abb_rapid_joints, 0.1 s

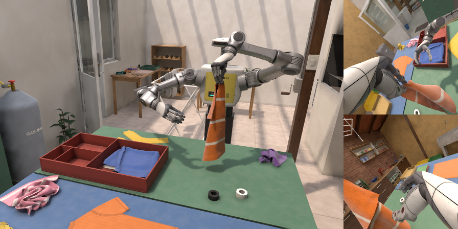R joints 45 60 -30 105 114 -42 40, 656 -146 1138, -28 90 -34, 96 30 0, 61, tips 12 13 134, 24 90 136, 7 90 136, -12 90 131. L joints 105 54 -61 109 89 -79 36, 613 37 1333, 11 12 -99, -72 69 0, 0, tips 17 -39 134, 25 -54 136, 2 -52 135, -11 -50 131. Torso joints 750. Base. Camera 1872 161 1595, -90 -27 -34, -29 96 2
T_ROB_R: MoveAbsJ [44.6,59.7,-29.7,104.9,113.7,-42.2,40.1], vmax, fine, tool0;
T_ROB_R: g_MoveTo 61.0;
T_ROB_R: Set_thumb [12.3,12.6,134.3];
T_ROB_R: Set_index [24.5,90.2,135.7];
T_ROB_R: Set_middle [6.5,89.5,135.6];
T_ROB_R: Set_ring [-11.6,90.3,131.5];
T_ROB_L: MoveAbsJ [104.8,54.1,-61.0,109.4,89.3,-79.0,36.5], vmax, fine, tool0;
T_ROB_L: g_MoveTo 0.0;
T_ROB_L: Set_thumb [16.6,-38.5,134.2];
T_ROB_L: Set_index [25.1,-54.1,135.6];
T_ROB_L: Set_middle [2.3,-52.2,135.3];
T_ROB_L: Set_ring [-11.3,-49.8,131.1];
Set_torso [749.7];
Set_base [0.0,0.0,0.0];

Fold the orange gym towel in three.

T_ROB_R: MoveAbsJ [45.5,58.2,-28.4,102.0,116.5,-46.2,36.8], vmax, fine, tool0;
T_ROB_R: g_MoveTo 60.4;
T_ROB_R: Set_thumb [12.3,12.6,133.3];
T_ROB_R: Set_index [24.5,90.6,135.7];
T_ROB_R: Set_middle [6.5,88.5,135.6];
T_ROB_R: Set_ring [-11.6,89.9,131.4];
T_ROB_L: MoveAbsJ [103.1,54.3,-58.7,108.1,92.9,-77.0,29.2], vmax, fine, tool0;
T_ROB_L: g_MoveTo 0.1;
T_ROB_L: Set_thumb [20.5,-71.5,119.3];
T_ROB_L: Set_index [19.5,-33.2,125.1];
T_ROB_L: Set_middle [5.2,-41.6,129.5];
T_ROB_L: Set_ring [-11.1,-51.4,131.7];
Set_base [0.1,0.0,0.0];
